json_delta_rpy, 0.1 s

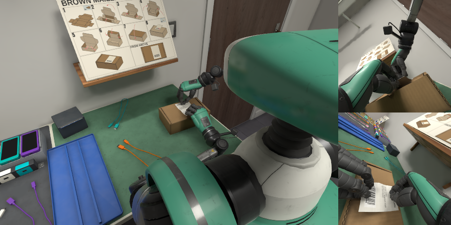R 591 -100 936, 11 23 -97, 41 87 26, 0, tips 15 42 123, 21 52 126, 4 49 125, -13 51 121, -28 53 109. L 502 -107 941, 92 0 -38, -38 -6 -92, 0, tips 15 -42 124, 21 -53 125, 5 -55 124, -12 -52 121, -27 -52 109. Base. Camera -72 279 1502, 70 -32 -64, -43 -90 -2

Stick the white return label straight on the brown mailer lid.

{"right": {"position": {"x": -3.9, "y": 0.1, "z": -0.8}, "thumb": {"thumb_x": 1.9, "thumb_y": 13.5, "thumb_z": -7.2}, "index": {"index_x": 0.0, "index_y": -6.8, "index_z": -3.9}, "middle": {"middle_x": 0.0, "middle_y": -4.0, "middle_z": -2.0}}}
